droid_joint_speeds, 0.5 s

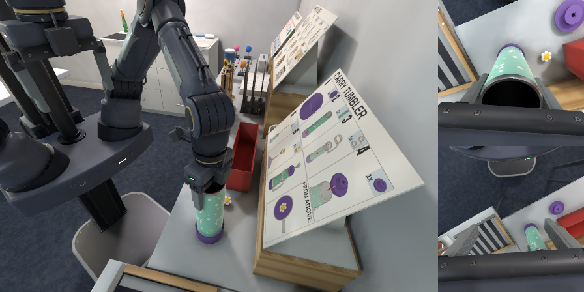R joints -45 13 4 89 -14 93 50, 317 -24 1211, 0 0 -100, 0 100 0, 110. L joints -16 47 3 73 -23 67 28, 555 80 983, 0 -1 -100, 0 100 -1, 72. Torso joints 538. Base. Camera 744 -155 1388, -44 63 -64, 80 60 3

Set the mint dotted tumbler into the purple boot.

[0.00, 0.01, 0.00, -0.01, 0.00, 0.00, -0.01, 0.00, 0.03, 0.09, -0.02, 0.06, -0.02, -0.15, 0.01, 0.43, 0.000, 0.000, 0.000, 0.000]
